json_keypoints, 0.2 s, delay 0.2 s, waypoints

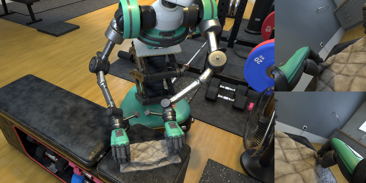R 637 -316 504, 54 5 -84, 84 -2 54, 1, tips 16 32 124, 21 48 125, 3 48 125, -13 50 122, -29 52 110. L 641 -117 503, 52 -9 -85, -85 2 -52, 0, tips 15 -33 123, 22 -48 125, 4 -46 124, -13 -50 122, -28 -52 110. Camera 1169 -402 1268, -78 19 -59, 23 97 1
{"right": {"points": [572.1, -321.5, 604.6, 628.3, -315.3, 498.2, 645.8, -315.8, 509.4], "thumb": [15.5, 32.0, 123.8], "index": [21.4, 47.8, 124.8], "middle": [3.2, 47.7, 125.0], "ring": [-12.8, 49.8, 121.8], "little": [-28.6, 51.6, 109.8]}, "left": {"points": [578.7, -106.3, 605.1, 632.7, -116.6, 498.0, 649.7, -117.0, 508.4], "thumb": [15.4, -33.4, 123.5], "index": [22.3, -48.1, 124.9], "middle": [3.8, -46.3, 124.0], "ring": [-12.8, -50.1, 122.1], "little": [-28.3, -51.9, 109.8]}}

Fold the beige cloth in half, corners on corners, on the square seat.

{"right": {"points": [572.1, -321.8, 604.8, 611.3, -315.0, 487.7, 661.8, -316.5, 519.8], "thumb": [14.5, 19.8, 124.3], "index": [20.4, 74.1, 124.7], "middle": [4.1, 72.3, 125.4], "ring": [-12.4, 70.5, 121.3], "little": [-28.0, 72.4, 109.2]}, "left": {"points": [578.7, -106.1, 604.8, 615.4, -116.1, 487.3, 665.9, -117.3, 518.0], "thumb": [14.9, -19.8, 124.4], "index": [20.2, -73.7, 125.0], "middle": [3.8, -72.4, 125.1], "ring": [-12.3, -70.3, 121.6], "little": [-27.8, -72.6, 109.4]}}
